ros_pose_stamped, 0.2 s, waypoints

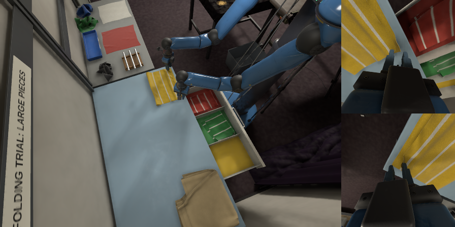R 572 -238 832, 0 0 -100, 65 76 0, 24. L 538 43 833, 0 0 -100, -84 54 0, 24. Base. Camera 691 596 1826, -5 -41 -91, -98 20 -4
right_pose: {position: {x: 0.5722, y: -0.2376, z: 0.8323}, orientation: {x: -0.349, y: -0.937, z: -0.001, w: 0.002}}
right_gripper: {position: 0.0239}
left_pose: {position: {x: 0.5383, y: 0.0426, z: 0.8331}, orientation: {x: -0.477, y: 0.879, z: 0.000, w: 0.001}}
left_gripper: {position: 0.0243}
base: {forward: 0.0000, left: 0.0000, turn_left: 0.000}

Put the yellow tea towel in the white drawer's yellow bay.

right_pose: {position: {x: 0.5707, y: -0.2390, z: 0.8501}, orientation: {x: -0.348, y: -0.937, z: 0.000, w: 0.002}}
left_pose: {position: {x: 0.5367, y: 0.0441, z: 0.8506}, orientation: {x: -0.477, y: 0.879, z: 0.001, w: 0.000}}
base: {forward: 0.0001, left: -0.0001, turn_left: 0.000}
